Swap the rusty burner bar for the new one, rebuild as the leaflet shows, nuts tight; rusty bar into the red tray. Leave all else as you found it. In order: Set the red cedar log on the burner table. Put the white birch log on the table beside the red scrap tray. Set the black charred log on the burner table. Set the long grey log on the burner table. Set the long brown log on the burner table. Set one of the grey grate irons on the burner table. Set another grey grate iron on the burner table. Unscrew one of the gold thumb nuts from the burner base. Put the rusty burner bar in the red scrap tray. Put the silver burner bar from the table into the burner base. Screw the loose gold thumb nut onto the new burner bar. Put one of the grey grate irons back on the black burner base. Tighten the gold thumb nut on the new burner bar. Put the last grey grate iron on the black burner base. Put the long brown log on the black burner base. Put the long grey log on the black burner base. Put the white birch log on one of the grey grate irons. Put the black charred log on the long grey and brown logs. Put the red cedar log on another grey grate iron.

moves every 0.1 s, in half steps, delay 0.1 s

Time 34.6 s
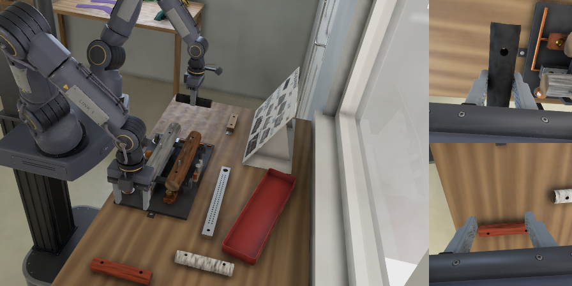C536 R462691434500600499598500478068e407577442 L500694588500600499478499402033e451575599

L525524613
L521542601
L517560583
L512580555
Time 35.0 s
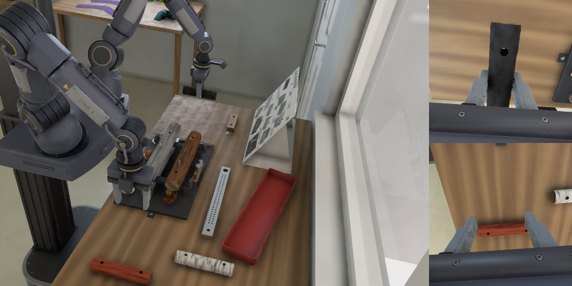C536 R462690434500600499598500478068e407577442 L505699611500600499478499402033e456580606

L506590526
L500594509
L499588502
L498570499
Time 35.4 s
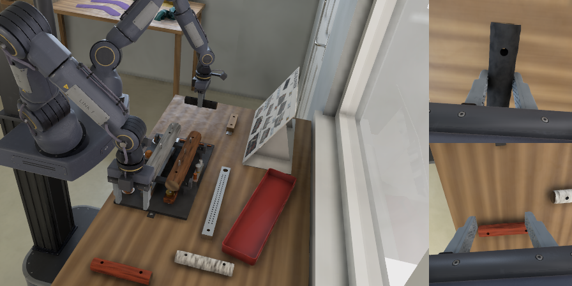C536 R463690434500600499598500478068e407577442 L507718619500600500478500402033e469591611

L498552499500500500523
L498526499
hold
hold
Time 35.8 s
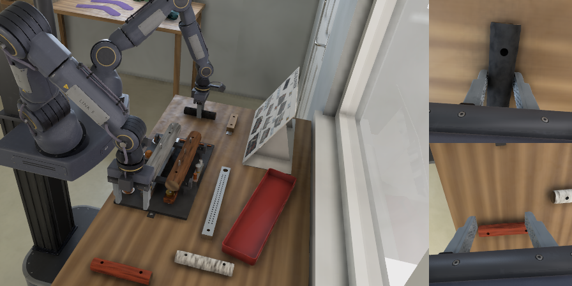C536 R463690434500600499598500478068e407577443 L507729619499600500478500403043e476599612

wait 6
L498498499
hold
hold
hold
L498478499
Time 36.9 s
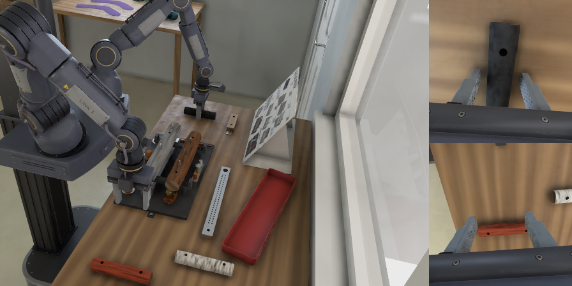C536 R462691434500600499598500478068e407577442 L507729619500600500478500402056e476599612

L498452499
L498416496
L494394487500506500500
L487384467500516500500
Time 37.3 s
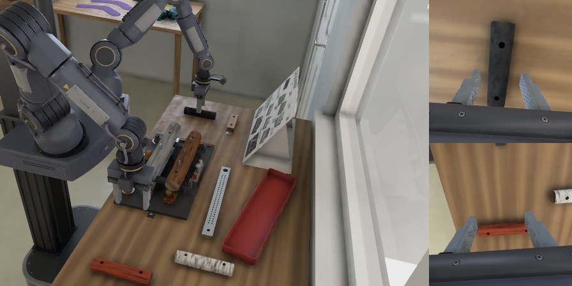C536 R463690434500600499598500478068e407577442 L507717618500600500478500403056e470593611

L479396444500526500512
L470420416500536500500
L463446396500546500500
L458470384500552500500
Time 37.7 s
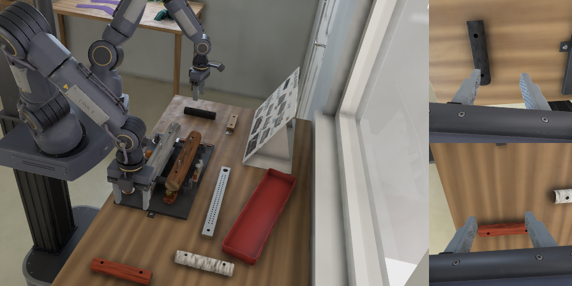C536 R462691434500600499598500478068e407577442 L502698605500600500458500409056e455579606

L457484381500554500500
L456488379499556502500
L456488379499556502500
L455488378500556500500
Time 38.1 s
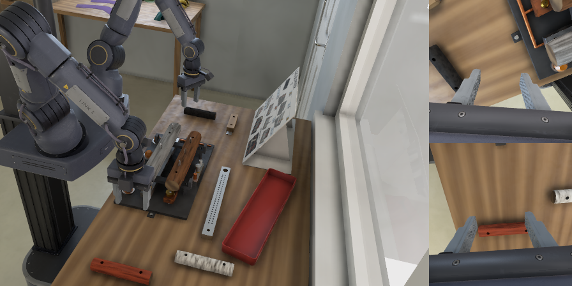C536 R462691434500600499598500478068e407577442 L494694581500600500427500432056e449574601

L455490378500554500500
L455488378498556499500
L456490379497556501500e514498448
L456488379499554502500
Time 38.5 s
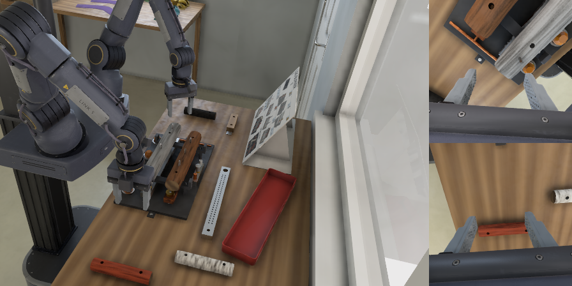C536 R462691434500600499598500478068e407577442 L485692555501600500406501466068e450573593

L458488380500554500500
L456488379500556500500
L458496388497552501500
L466526407497542501500
